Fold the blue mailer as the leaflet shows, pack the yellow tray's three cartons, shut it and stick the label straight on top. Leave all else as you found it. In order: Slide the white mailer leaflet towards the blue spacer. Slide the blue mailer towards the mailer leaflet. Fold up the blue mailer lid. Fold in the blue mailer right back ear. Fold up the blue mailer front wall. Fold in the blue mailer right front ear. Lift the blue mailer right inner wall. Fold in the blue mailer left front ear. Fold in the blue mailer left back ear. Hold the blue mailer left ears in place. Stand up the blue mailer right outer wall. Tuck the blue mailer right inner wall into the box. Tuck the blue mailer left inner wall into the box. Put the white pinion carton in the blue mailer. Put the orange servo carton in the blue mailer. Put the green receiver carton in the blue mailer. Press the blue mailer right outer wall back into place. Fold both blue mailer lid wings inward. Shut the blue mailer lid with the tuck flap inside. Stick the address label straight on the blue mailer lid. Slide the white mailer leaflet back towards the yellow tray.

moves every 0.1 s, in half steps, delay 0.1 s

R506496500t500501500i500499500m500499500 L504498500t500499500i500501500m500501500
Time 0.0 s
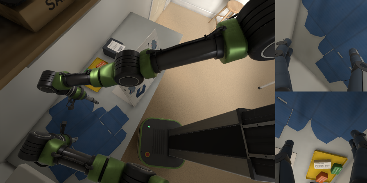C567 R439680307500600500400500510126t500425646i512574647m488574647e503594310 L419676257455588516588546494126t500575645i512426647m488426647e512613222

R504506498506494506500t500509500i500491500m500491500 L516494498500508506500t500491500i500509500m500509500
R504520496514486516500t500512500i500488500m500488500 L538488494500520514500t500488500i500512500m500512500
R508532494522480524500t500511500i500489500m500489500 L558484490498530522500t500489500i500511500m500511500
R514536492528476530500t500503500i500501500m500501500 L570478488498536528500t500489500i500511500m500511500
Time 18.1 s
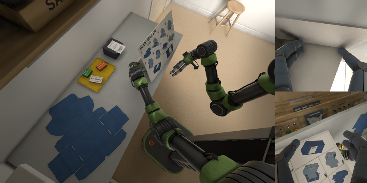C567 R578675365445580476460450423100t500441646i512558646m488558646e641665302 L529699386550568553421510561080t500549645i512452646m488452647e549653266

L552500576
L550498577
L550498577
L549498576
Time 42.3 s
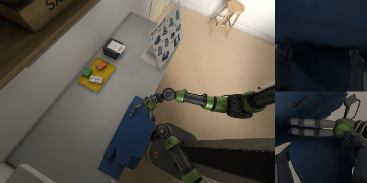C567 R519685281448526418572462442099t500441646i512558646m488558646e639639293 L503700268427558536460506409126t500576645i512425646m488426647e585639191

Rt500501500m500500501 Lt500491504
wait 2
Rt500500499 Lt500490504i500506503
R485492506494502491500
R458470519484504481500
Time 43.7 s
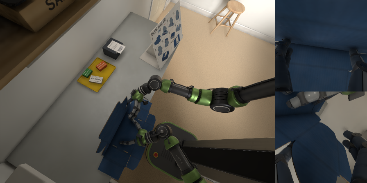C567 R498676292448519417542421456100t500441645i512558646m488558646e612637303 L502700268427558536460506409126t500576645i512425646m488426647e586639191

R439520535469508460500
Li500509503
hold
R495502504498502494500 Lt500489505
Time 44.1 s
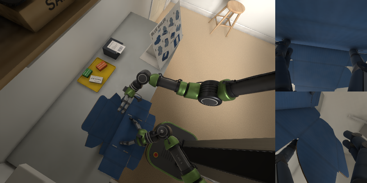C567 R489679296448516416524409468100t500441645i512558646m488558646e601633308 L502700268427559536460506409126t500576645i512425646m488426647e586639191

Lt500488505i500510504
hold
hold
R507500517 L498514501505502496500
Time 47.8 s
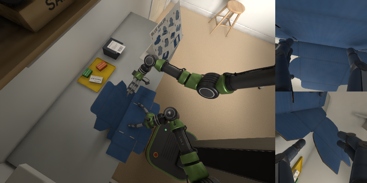C567 R503684327449526418517410461067t500457645i512542646m488542646e603632317 L515697289428559537459507409126t500571647i512430648m488426647e581639203

R508536488535484480500t500502500i500498500m500498500 L504532466t500504498
R508538488535484480500t500512499i500490500m500490500
R513528490529486482500t500499500i500499500m500499500 L502516495500498500500t500501499
R528508493520490490500
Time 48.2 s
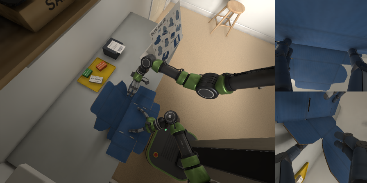C567 R505690325460545420512417446053t500465645i512535646m488535646e600631316 L515700285426558534462506408126t500574646i512426647m488426647e581639203

R539488491511496496500i500503500m500503500 Lt500501500
R550474485504502500500 L502512495
R548470475503508503500 Lt500502500
R545470463501510504500
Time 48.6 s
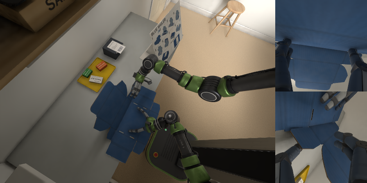C567 R511688324461550423511419442060t500461645i512538646m488538646e607634311 L515700285426558534462506408126t500574646i512426647m488426647e581639203

R535472452501512504500 Lt500502499i500500499
R522474446501512504500t500501501 Li500500499
R507480441501512504500t500502501
R494484440501512504500 Lt500502499
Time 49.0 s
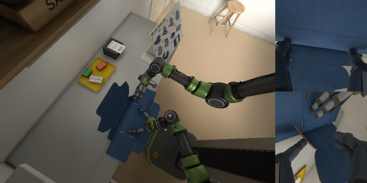C567 R515684316455550426509420440062t500459646i512538646m488538646e617637305 L515700285426558534462506408126t500575646i512426646m488426647e581639203

R479490442501512504500t500503500
R468496446501512504500t500504500 Lt500502499
R458504452501512504500
R452512459501512504500 Li500500501
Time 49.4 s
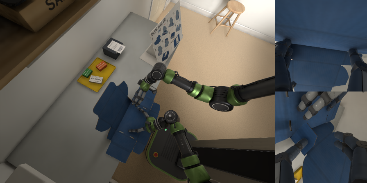C567 R511683308450550430506421439060t500461646i512538646m488538646e619638302 L515700285426558534462506408126t500575646i512426646m488426647e581639203

R456516470501510504500
R469510480
R499500498500500500500 Lt500503499
R534488521499492498500t500500499
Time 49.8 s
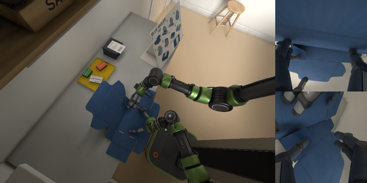C567 R506685305446550432505421438058t500463646i512538646m488538646e617638301 L515700285426558534462506408126t500574646i512426647m488426647e581639203

R556484544497486497500 L502502495i500501500
R561492566496482495500t500499499 L502482495
R572502568500486496500t500498500 L496470495498498490500t500503498
R597512556510498498500 L489468500494500479500
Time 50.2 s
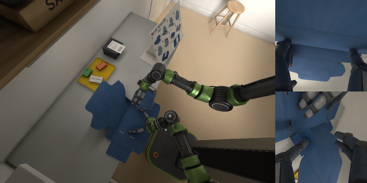C567 R513683312452550428508420440058t500463645i512538646m488538646e619638302 L515699285427559534462506408126t500576645i512426647m488426647e581639202

R622514531520508501500 L482476503488500468500t500499500i500499500
R633508505522516502500 L477486502483500462500t500498501
R624494477516520507500 L475490503481500458500
R604478448499522509500 L475494503481500456500
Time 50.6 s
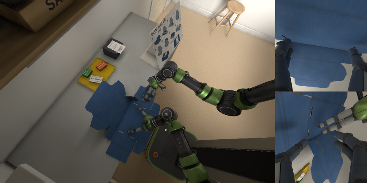C567 R530685317449556434505426433060t500461645i512538646m488538646e630639297 L512696285437572529463506407126t500576645i512426647m488426647e581639203

R585468421484524515500 L474496504481500456500
R573464400474524517500 L474498504481500456500
R572478394468526517500 L474498504481500456500
R577500396467530515500 L474496504481500456500
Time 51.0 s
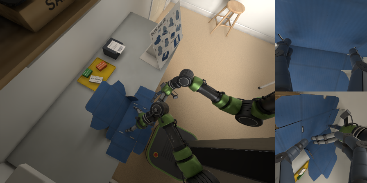C567 R545680304436546438502421439060t500461645i512538646m488538646e654636282 L508696286459589520465505407126t500575645i512426647m488426647e575637213

R587526405467534513500 L479508502483500464500
R595548413467538513500 L486528501489500477500
R585552432472534511500 L494540500
R558538456
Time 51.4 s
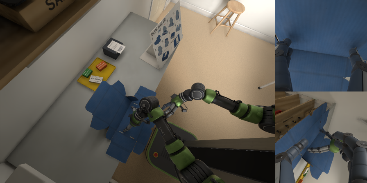C567 R556684291424532444498412452060t500461645i512538646m488538646e669630275 L506698286473595513465503406126t500575645i512426647m488426647e570635220

R531520479 L504518505499502498500
L510510513500504500500
L516510524500506500500
L519510531500506500500t500498501i500501500
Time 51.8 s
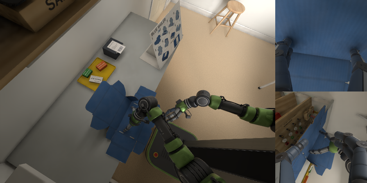C567 R561688287419527448497410457060t500461645i512538646m488538646e677625273 L506700287474596513465503407126t500577644i512426647m488426647e569635222

L518512529498506501500t500496502
L514518520496504501500
L509520512494504502500t500494503
L506522504
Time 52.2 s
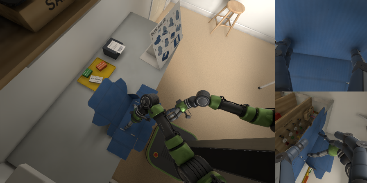C567 R561688287419527448497410457060t500461645i512538646m488538646e677625272 L508700291474596514462503407126t500578644i512425646m488426647e568634224

Lt500493503
Lt500492503i500503501
hold
Lt500491504i500504502
hold
Lt500490504
Lt500489504i500505502
R498500505 Li500505503
Lt500488505
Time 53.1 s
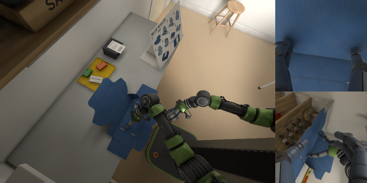C567 R562688287419527448497410457060t500461645i512538646m488538646e677625272 L508700291474596514462503408126t500578644i512424646m488426647e568634225

Li500506503
Lt500488505
Lt500487505i500507503
L505522502
Lt500486505
Li500508503
R498518501 Lt500485505
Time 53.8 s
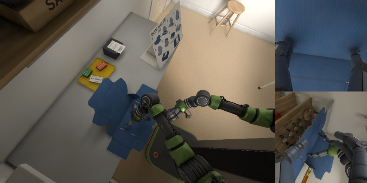C567 R561688288419527448497410457060t500461645i512538646m488538646e677625272 L508700291474596513462503408126t500577645i512424646m488426647e568634225

R495540498500498500500 Li500509503
R492564497
R491576499 Lt500486505
R472562511 Li500510503
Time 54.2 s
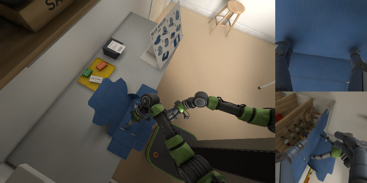C567 R561694287420527447498410457060t500461645i512538646m488538646e675626274 L508700291474596513462502408126t500575645i512424646m488426647e568634225

R446538528
R439502531
R456472524 Lt500486505i500510503
R477454513
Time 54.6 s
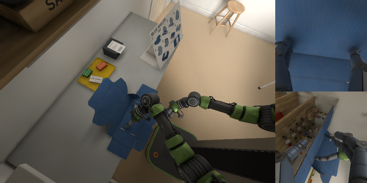C567 R553698291420527447498410457060t500461645i512538646m488538646e667631278 L508700291474596513462502408126t500576645i512425646m488426647e568634225

R490448506501498502500 Li500511504
R490448506501498504500
R486452508505498507500
R478454511506498509500t500504500
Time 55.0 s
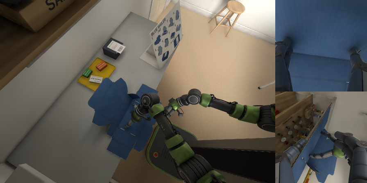C567 R552691291420527446499410457064t500457645i512538646m488538646e668630277 L508700291473596513462502407126t500575645i512425645m488426647e568634225

R474456515506498510500t500505500 Lt500486505i500512505
R468462517506498510500t500506500
R462466519506498510500t500507500
R459474521506498510500t500508500 Li500513505
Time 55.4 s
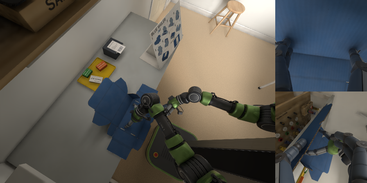C567 R548685293419525446503411454064t500457646i512538646m488538646e667631278 L508700291474596513462502407126t500575646i512425646m488426647e568634225

R455480522506498510500t500508500
R453488523506498510500t500508500
R451496524508498510500
R451506524507498508500 Li500513504
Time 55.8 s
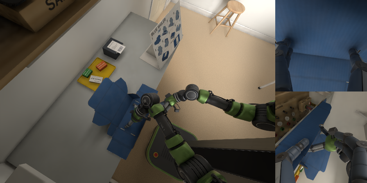C567 R542683296419523446508413451056t500465646i512538646m488538646e663633280 L508700291473596513462502408126t500575646i512425646m488426647e568634225

R451512524509498505500
R452520521511498500500t500498500 Lt500487504i500514504
R453526518514498497500t500497500
R464526512513498495500t500495500
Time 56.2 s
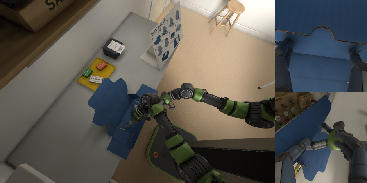C567 R536685299419525446509416447054t500467645i512538646m488538646e657635284 L508700291474596513462502408126t500575646i512425646m488426647e568634225

Rt500494500 Li500514505
Rt500492500
Rt500489501
Rt500487501 Li500515505
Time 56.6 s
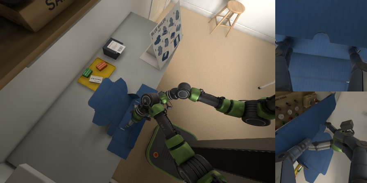C567 R534687300420528447508417444051t500470644i512538646m488538646e655636285 L508700292473595513462502408126t500574646i512425646m488426647e568634225

Rt500485502 Lt500488504
Rt500483502
Rt500482502
Rt500481501 Lt500489504
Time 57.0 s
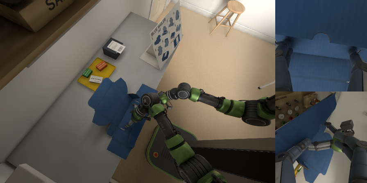C567 R534687300420529447507418444053t500468645i512538646m488538646e655636285 L508700292473595513462502408126t500574646i512425646m488426647e568634225

Rt500480501
Rt500479501
Rt500478500
R506496500494500502500t500477500 Lt500489504i500515505
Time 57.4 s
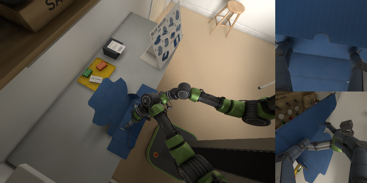C567 R534687300420528447508418444055t500466645i512538646m488538646e655636285 L508700292473595513462502408126t500574646i512426646m488426647e568634225

R525484492488500507500t500477500
R545478484484502504500t500477500 Lt500490504i500516505
R563482475485502500500
R568494471487504494500t500488499
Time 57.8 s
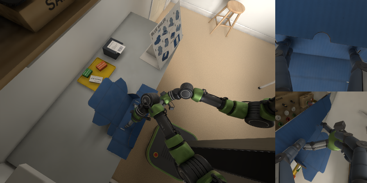C567 R539683298419524446509414449073t500448646i512538646m488538646e660634282 L508700292474596513462503408126t500575646i512426647m488426647e568634225

R569510468487504490500t500496499
R552516475t500502499
R532514483t500508500
R514508492497500497500t500514500
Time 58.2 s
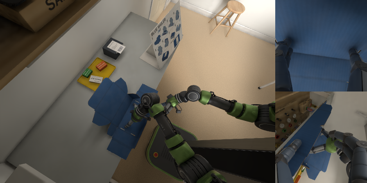C567 R547685294419524447504412453075t500446645i512538646m488538646e666631278 L508700292474596514462503408126t500575646i512426647m488426647e568634225

Rt500513500
Rt500509500
Rt500505500
hold
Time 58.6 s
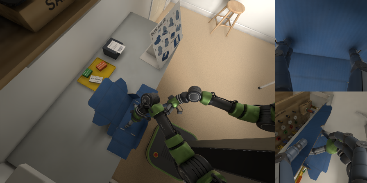C567 R549685293419524446504411454060t500461645i512538646m488538646e667631278 L508700292474596513462503408126t500575646i512426647m488426647e568634225

hold
hold
R497502499
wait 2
Lt500490504
Lt500490503
Li500515504
hold
R500502504500498496500
R504506520502494484500 Li500515505
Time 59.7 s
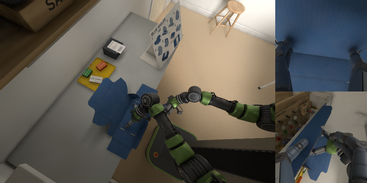C567 R549685293419524446504411454060t500461645i512538646m488538646e667631278 L508700292474596514462503408126t500575645i512426646m488426647e568634225

R508508536503490471500
R511510549506486461500 Lt500490504
R513512555507484457500
R512514558507484457500
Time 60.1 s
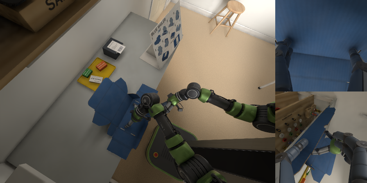C567 R550686297425534443496412453060t500461645i512538646m488538646e663632278 L508700292474596514462503408126t500575645i512426646m488426647e568634225

R509512555505486459500
R495504552505488470500
R478494547504490483500
R462488539505486496500
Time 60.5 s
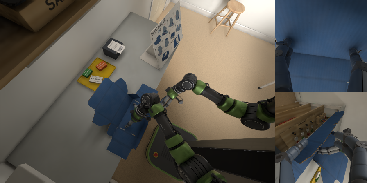C567 R551688306440551439480416449060t500461645i512538646m488538646e651637283 L508700292474596514462503408126t500575645i512426647m488426647e568634225

R452486530506482504500
R446486517507478508500 Li500514505
R444488505507476508500
R445488492507474508500 Lt500491504
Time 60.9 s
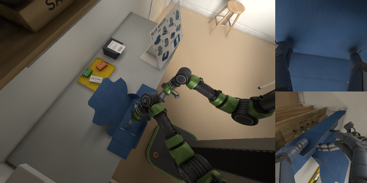C567 R545686310445553435486418445060t500461645i512538646m488538646e643638289 L508700292474596514462503408126t500575645i512426647m488426647e568634225

R451490479508474510500
R460492464506474510500
R471494453506474510500t500500501
R481496445506474510500
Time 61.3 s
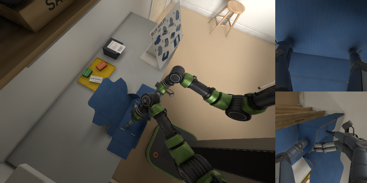C567 R538685307452553430498420440061t500460645i512538646m488538646e638639292 L508700292474596514462503408126t500575646i512427647m488426647e568634225

R494498440506474510500t500501501
R505504438506474510500t500502500
R514508443504476509500 Lt500491503i500513504
R512508461
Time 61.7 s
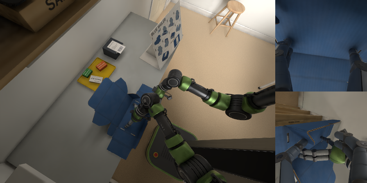C567 R537685299458553426509422438061t500460646i512538646m488538646e639639292 L508700292474596514462503408126t500575646i512427647m488426647e568634225

R506504487501496502500
R492498529498512494500t500501500
R486494563494526490500 Lt500491503
R496498583490536487500
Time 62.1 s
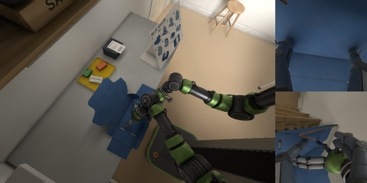C567 R538685295461553425514423438060t500461646i512538646m488538646e641639292 L508700292474596514462503408126t500575646i512426647m488426647e568634225

R511502582490536487500
R515504559494528490500 Lt500491503i500513504
Rt500499499
hold
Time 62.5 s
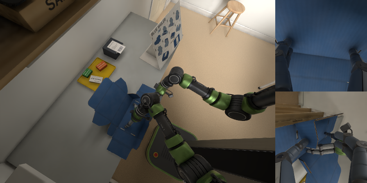C567 R538685307451552430498419441059t500461646i512538646m488538646e639639292 L508700292474596514462503408126t500575645i512426647m488426647e568634225

Rt500499500
hold
hold
R538516515488508503500
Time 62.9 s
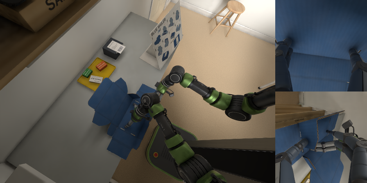C567 R539685309450553432495419441061t500460646i512538646m488538646e639639292 L508700292474596514462503408126t500575645i512426647m488426647e568634225

R576532528474516506500
R596554537463524510500
R595566538460526514500
R580576535459526516500
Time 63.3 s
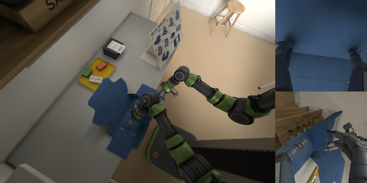C567 R550691313441540430494411455060t500460646i512538646m488538646e643638286 L508700292474596514462503408126t500575645i512426647m488426647e568634225

R570582537462526517500
R559590541461526515500
R550596549460526514500
R534600558461524511500
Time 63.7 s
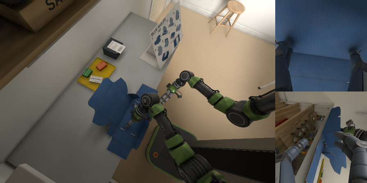C567 R560704320429519432497403476060t500460646i512538646m488538646e638639286 L508700292474596514462503408126t500575645i512426647m488426647e568634225

R522602567464522506500
R495586569471512503500
R462564567478500500500
R443526557486492497500 Lt500492504
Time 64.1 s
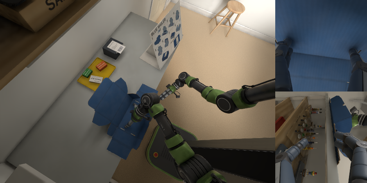C567 R561717330423504436500400494060t500460646i512538646m488538646e628638307 L508700292474596514462503408126t500575645i512426647m488426647e568634225

R449482539492492497500
R467450520493496494500 Li500512504
R480438508490500491500
R484436502483502485500 Lt500491503
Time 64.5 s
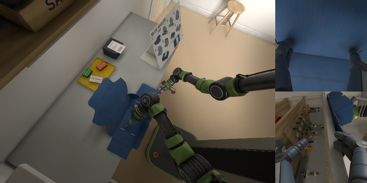C567 R555715335425503433498400498059t500460646i512538646m488534646e623636316 L508700292474596514462503408126t500576646i512427647m488426647e568634225

R483442500477504479500m500507502 Lt500491503
R483442494476504477500m500511502 Lt500491503i500511504
R487442479484502481500m500503501
R485432472492500486500
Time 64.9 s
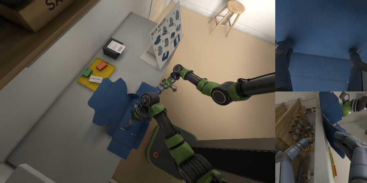C567 R553704334425503435488401509061t500460646i512537646m488539647e626638308 L508700292474596513462503407126t500575646i512426647m488426647e568634225

R483428464501496491500m500499500 L505524496496502501500
R479426457507494497500
R473430453515492505500i500502501
R468436446519492510500
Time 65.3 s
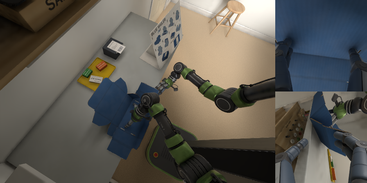C567 R550695329426507433484402507060t500460646i512536646m488539647e629639302 L508700292474596513462503407126t500575646i512426647m488426647e568634225

R463446439520492513500i500503501
R459456434519494516500
R457464429517496517500i500503500 Lt500492503
R468470452516496513500i500503500 Lt500492502
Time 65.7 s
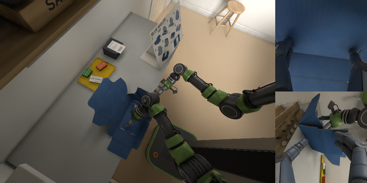C567 R544686319428510431492401495061t500460646i512537647m488539647e635639293 L508700292473595513462503407126t500575646i512426647m488426647e568634225

R496476500513496506500
R522480549513494499500 Li500511503
R540484585511492496500
R545486598510492494500
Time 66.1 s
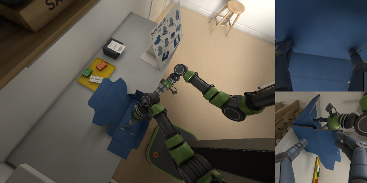C567 R544683320429513430494401488061t500460646i512539647m488539647e636639292 L508700292474595514462503407126t500575645i512426646m488426647e568634225

R547486604510492494500
R542488589509492494500
R531490561507494495500i500499500 Lt500492504i500511504
hold
